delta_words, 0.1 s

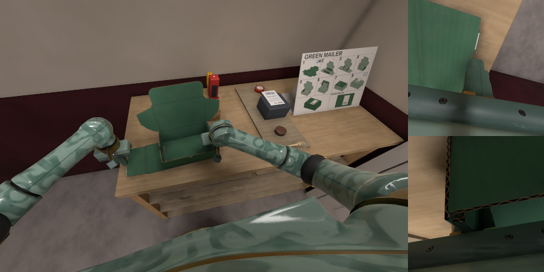R 30 546 394, -14 85 51, -96 0 -27, 9. L -335 555 279, -3 100 -1, -96 -3 -27, 0. Base. Head -15 53. Camera 573, 0 80 60, 100 0 0

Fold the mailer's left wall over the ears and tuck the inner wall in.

R left 1 down 4 tipaway 0 close 2 L right 7 up 23 away 2 tipaway 0 B500500500 E500500
